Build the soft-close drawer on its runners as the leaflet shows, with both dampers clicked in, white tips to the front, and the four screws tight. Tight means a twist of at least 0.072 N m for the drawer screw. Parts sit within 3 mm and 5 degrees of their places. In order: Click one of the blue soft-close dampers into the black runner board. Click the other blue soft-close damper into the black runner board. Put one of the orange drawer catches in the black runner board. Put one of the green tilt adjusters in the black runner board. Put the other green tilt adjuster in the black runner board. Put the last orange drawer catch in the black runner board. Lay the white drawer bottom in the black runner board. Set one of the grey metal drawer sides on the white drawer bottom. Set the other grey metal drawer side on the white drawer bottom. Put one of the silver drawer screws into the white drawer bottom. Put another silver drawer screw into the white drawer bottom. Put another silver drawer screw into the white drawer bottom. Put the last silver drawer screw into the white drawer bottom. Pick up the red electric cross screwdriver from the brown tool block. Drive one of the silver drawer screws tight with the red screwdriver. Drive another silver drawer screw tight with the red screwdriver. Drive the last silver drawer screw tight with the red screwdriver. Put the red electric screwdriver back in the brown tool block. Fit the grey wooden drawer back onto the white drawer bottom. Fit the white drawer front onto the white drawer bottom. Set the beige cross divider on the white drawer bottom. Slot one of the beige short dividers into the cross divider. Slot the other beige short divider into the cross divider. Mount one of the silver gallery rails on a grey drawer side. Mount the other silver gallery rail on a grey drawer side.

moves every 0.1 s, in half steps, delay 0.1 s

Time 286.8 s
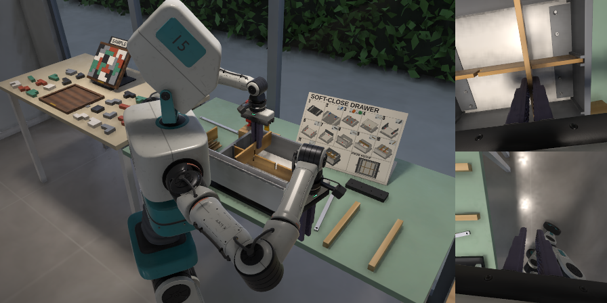C534 R541708448500600500425500434018e506662385 L517725590500600501423500563007e456659633

L500510500
L500512500
L500512500
L500510500
L500510500
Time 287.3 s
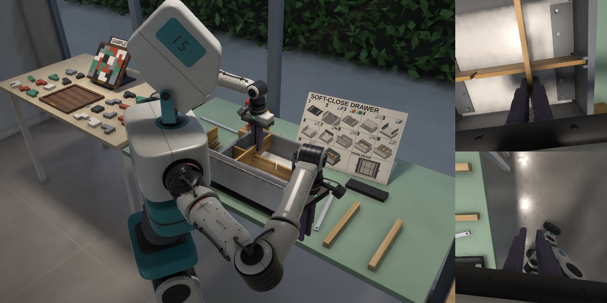C534 R541708448500600500425500434018e506662385 L517728590500600501423500563007e456661633

L500510500
L500510500
L500510500
L500508500
hold
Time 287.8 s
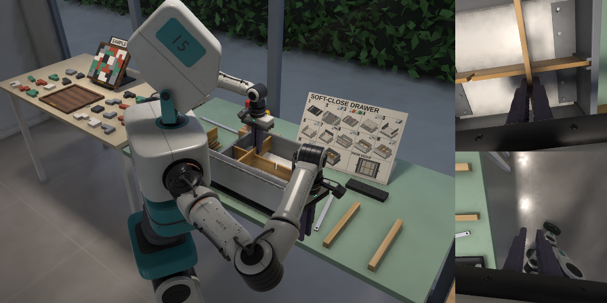C534 R541708448500600500425500434018e506662385 L517731590500600501423500563007e456662633

hold
L500510500
L500522500
L500524500
L500518500
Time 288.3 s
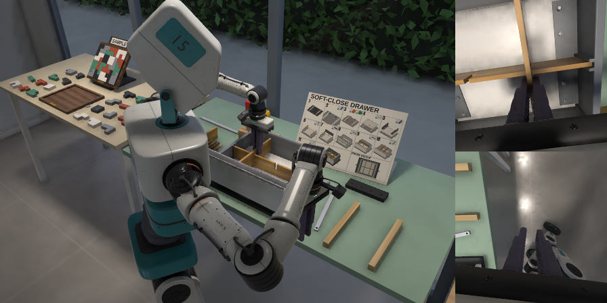C534 R541708448500600500425500434018e506662385 L517734590500600501423500563007e456663633

L500514500
L500512500
hold
hold
L500502500500500500514
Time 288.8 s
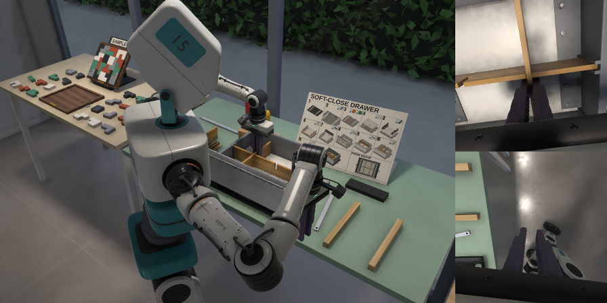C534 R541708448500600500425500434018e506662385 L517738590500600501423500563008e457665634

L500500500500500500510
hold
hold
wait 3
L500480500
L500460500500500500504
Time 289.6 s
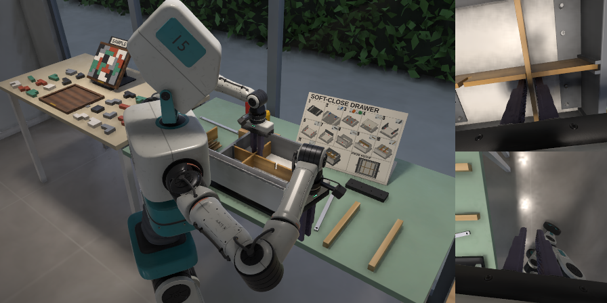C534 R541708448500600500425500434018e506662385 L517738590500600501423500563018e456665634

L496442502e496472500
L490432508e486468504
L468436530e459474515
L445452554
L429480569
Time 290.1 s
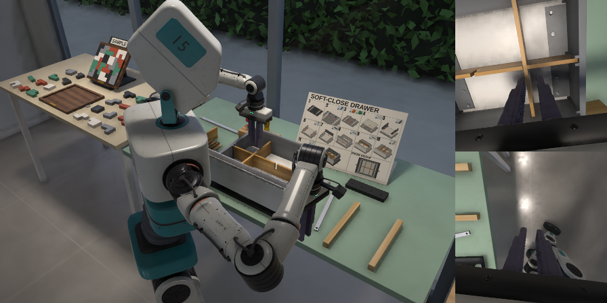C534 R541708447499600500425500434018e506662385 L514722593500600501423500563022e452658635

L423504575
L423518575
L423522575
L421524574
L421524574
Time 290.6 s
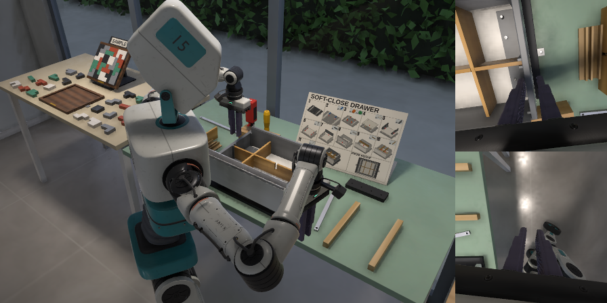C534 R541708448499600500425500434018e506662385 L494723613501600500423500563022e424663641

L423524575
L422522577
L423522575501500503500
L424524574
L429530569e436514471
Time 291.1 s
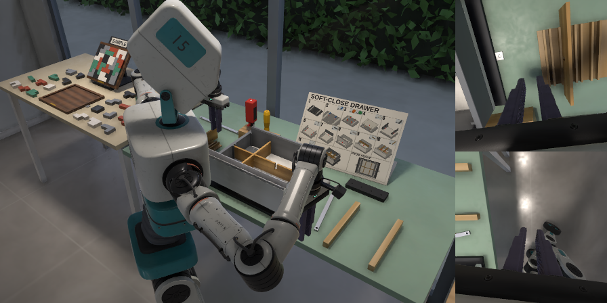C534 R541708448499600500425500434018e506662385 L472729634500600500423500563022e397668637

L435534564e446514473
L456534544e467510481
L477530523
L492518509
hold
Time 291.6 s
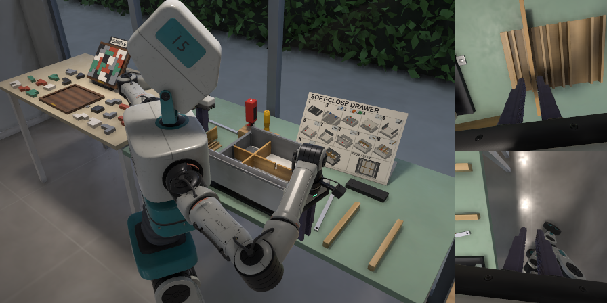C534 R541707448500600500425500434018e507662385 L458738648500600500423500563022e385670631

L500500500
hold
L500502500
L500514500
L499528502498498499500
L499540502
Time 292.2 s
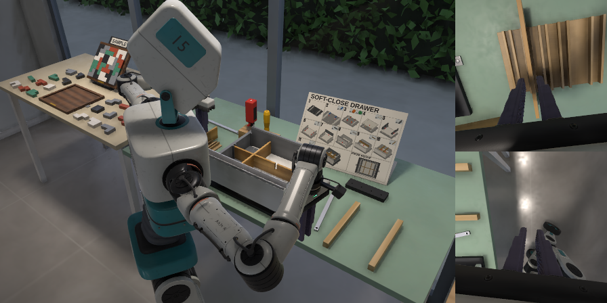C534 R541708448500600500425500434018e507663385 L457740648500600501423499563022e384670631

L500544500
L500540500
L500530500
L498518499
hold
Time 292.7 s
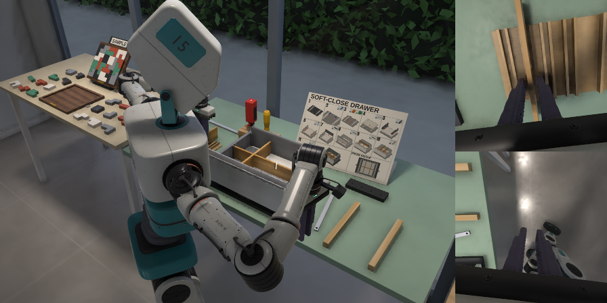C534 R541708448500600500425500434018e506663385 L457750648500600500422500563022e385670631

hold
L500498500500500500479
hold
hold
hold
hold
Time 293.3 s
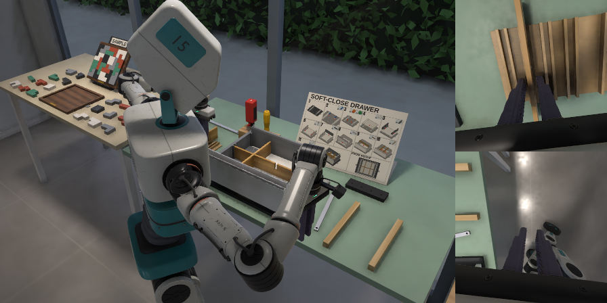C534 R541708448500600500425500434018e507663385 L457751648500600500422500563011e385670631

hold
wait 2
L500482500
L500460500
L500436500
L500418500
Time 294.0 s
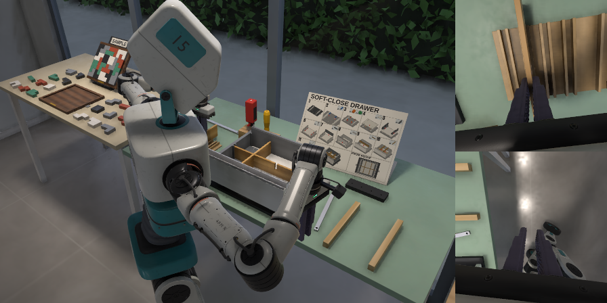C534 R541708448500600500425500434018e507663385 L457747648500600500422500563008e384670631

L501404498
L505394496499504502500e510504506
L512394488499514502500e529504515
L520404477500524500500
L529434466500536500500
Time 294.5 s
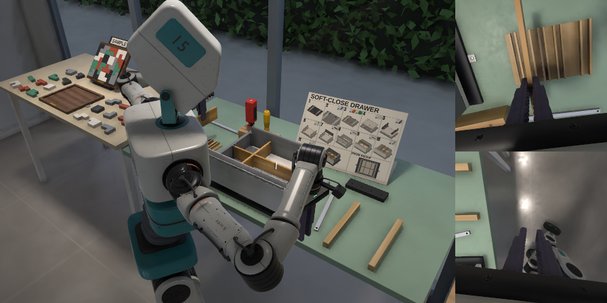C534 R541708448500600500425500434018e507662385 L458720647500600500425500566007e386670632

L537464457499546502500
L542484453499550502500
L541494454500550500500
L541496454500548500500
L541496454500548500500
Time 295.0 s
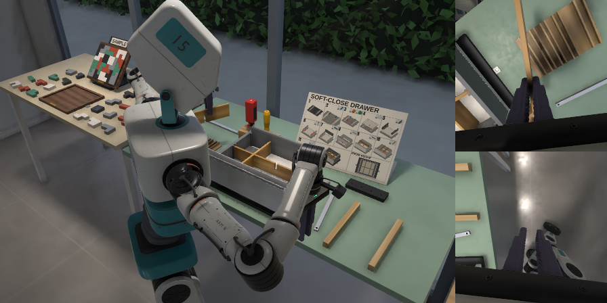C534 R541708448500600500425500434018e507662385 L468710636500600500459500591007e397667637

L542498453498548499500
L542498453498548499500
L541496454500548500500
L541496454500550500500
L539496453498550499500
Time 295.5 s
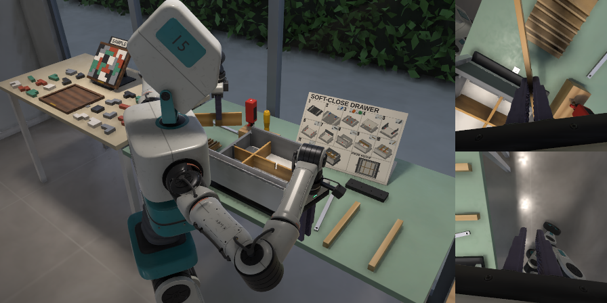C534 R541708448500600500425500434018e506662385 L479709623499600500504500600007e410664640

L539496453498548499500
L541496454500548500500e553480501
L541496454500548500500e554480499
L541494454501548498500
L541496454498548499500
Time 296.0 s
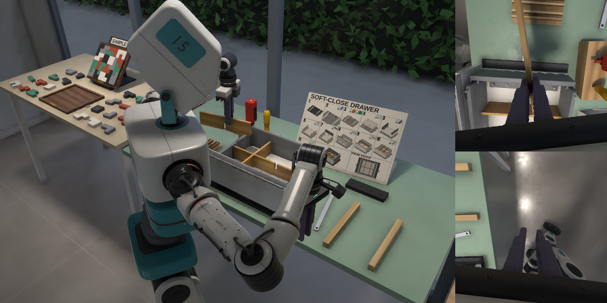C534 R541708448500600500425500434018e507662385 L490708610499600500550500587007e425660641

L541498454498548499500
L541498454500548500500
L541496454501548498500
L539496453501550498500
L539496453500550500500
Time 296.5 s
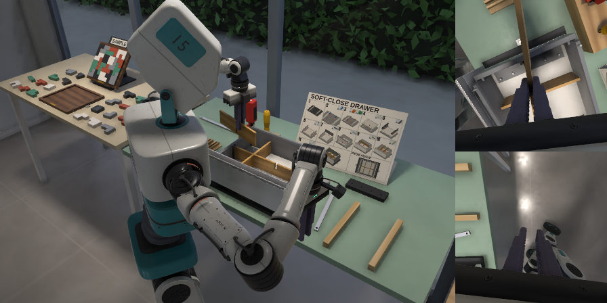C534 R541708448500600500425500434018e506662385 L502707598500600500584500555007e441657638

L541496454498548499500e554488479
L541496454498548499500e551486477
L541496454500548500500
L541496454501548498500
L541496454499548497500
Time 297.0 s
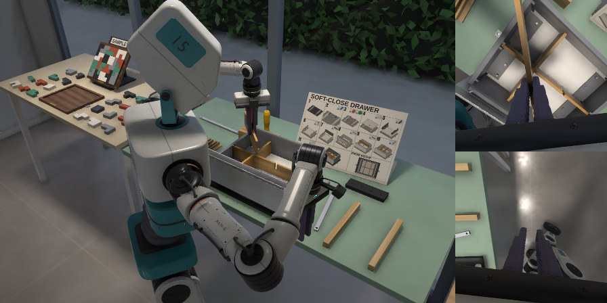C534 R541708448500600500425500434018e507663385 L513707585499600500599501511007e457655632

L539496453498548499500
L539498453500548500500
L541498454501548498500
L541498454501548498500
L536502459500546500500e540496463
